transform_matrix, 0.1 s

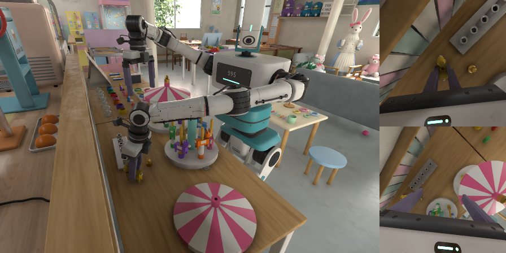R 490 -218 269, 0 0 -100, -93 -38 0, 128. L 655 29 36, 13 -16 -98, -75 -66 0, 24. Base. Camera 826 596 549, -53 -70 -48, -81 59 2
right matrix: 0.377 -0.926 -0.003 0.490 -0.926 -0.377 0.000 -0.218 -0.001 0.003 -1.000 0.269; gripper: 0.128
left matrix: 0.644 -0.754 0.133 0.655 -0.737 -0.657 -0.158 0.029 0.207 0.004 -0.978 0.036; gripper: 0.024
base: 0.000 0.000 0.000

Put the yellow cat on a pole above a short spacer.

left matrix: 0.647 -0.751 0.134 0.648 -0.734 -0.661 -0.158 0.032 0.207 0.004 -0.978 0.060; gripper: 0.000
